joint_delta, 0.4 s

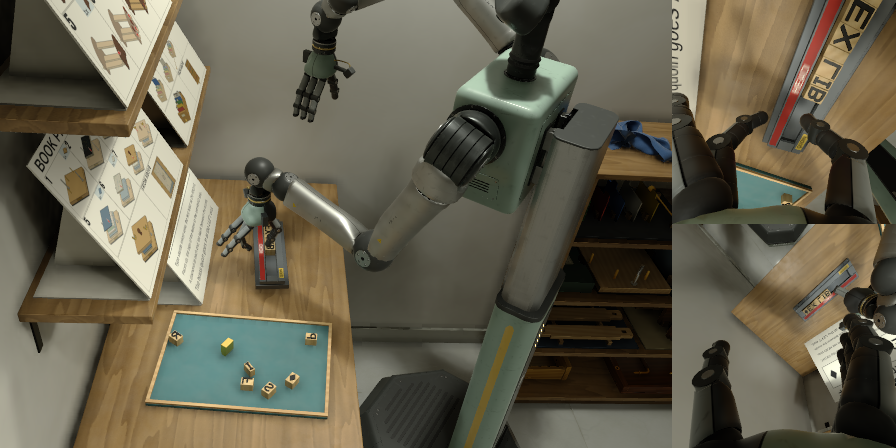R joints 128 3 -118 85 -68 40 79, 546 1 425, 0 0 -100, 0 100 0, 126, tips 0 -75 145, 23 74 147, 0 74 147, -23 74 147. L joints 19 2 -7 86 19 -105 44, 567 225 81, 1 -1 -100, -56 -83 0, 37, tips 0 28 145, 23 -101 131, 0 -26 147, -23 -101 131. Torso joints 839. Base. Camera -262 1307 1205, 38 -70 -61, -84 -54 9

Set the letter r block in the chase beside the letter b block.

L501543529499601486639501t500500499i500499498m500499500r500498498
